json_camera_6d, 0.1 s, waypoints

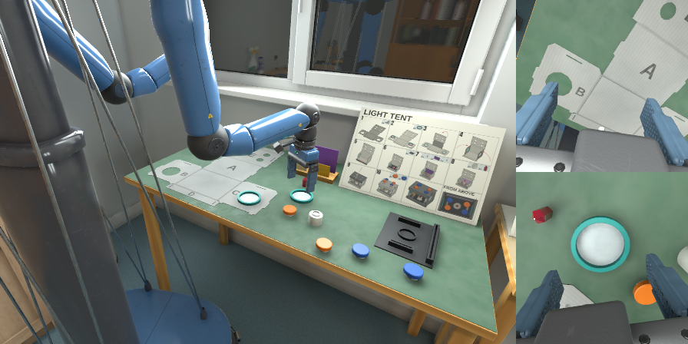R 140 30 933, -2 89 46, 48 42 -78, 94. L -222 -242 1094, -2 88 47, 98 10 -16, 94. Base. Camera 528, 2 -88 -47
{"right": {"position": [0.140, 0.030, 0.933], "rotation": [0.879, -0.207, 0.429, 0.476, 0.415, -0.775], "gripper": 0.094}, "left": {"position": [-0.222, -0.242, 1.094], "rotation": [0.189, -0.455, 0.870, 0.982, 0.103, -0.160], "gripper": 0.094}, "base": [0.000, 0.000, 0.000]}

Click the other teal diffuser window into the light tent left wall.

{"right": {"position": [0.142, 0.036, 0.939], "rotation": [0.879, -0.216, 0.424, 0.476, 0.412, -0.777], "gripper": 0.094}, "left": {"position": [-0.222, -0.242, 1.093], "rotation": [0.189, -0.455, 0.870, 0.982, 0.103, -0.160], "gripper": 0.094}, "base": [0.000, 0.000, 0.000]}
